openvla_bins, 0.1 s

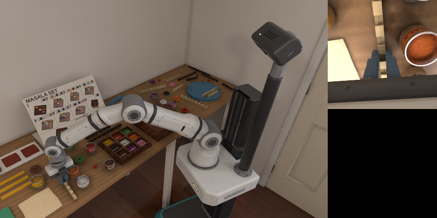R -472 341 1165, -4 82 58, 74 -36 57, 11. Base. Camera 1859, 5 -81 -58

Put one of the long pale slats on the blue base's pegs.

130 113 119 128 128 128 0 128 128 128
